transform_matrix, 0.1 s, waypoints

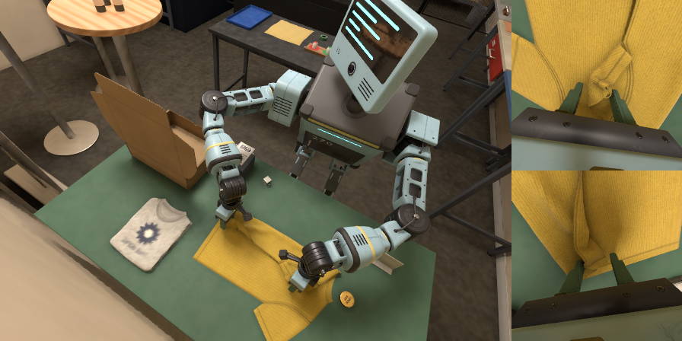R 581 -246 25, 15 -1 -99, 99 -8 15, 48. L 657 74 24, 13 0 -99, -97 22 -13, 50. Base. Camera 912 -56 900, -56 -19 -81, -45 89 10
right matrix: 0.079 0.986 0.146 0.581 0.997 -0.079 -0.006 -0.246 0.006 0.146 -0.989 0.025; gripper: 0.048
left matrix: -0.214 -0.968 0.132 0.657 -0.976 0.217 0.004 0.074 -0.033 -0.128 -0.991 0.024; gripper: 0.050
base: 0.000 0.000 0.000

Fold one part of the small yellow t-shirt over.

right matrix: 0.074 0.988 0.139 0.585 0.997 -0.074 -0.007 -0.246 0.003 0.139 -0.990 0.025; gripper: 0.043
left matrix: -0.220 -0.967 0.132 0.660 -0.975 0.222 0.003 0.073 -0.033 -0.128 -0.991 0.024; gripper: 0.044
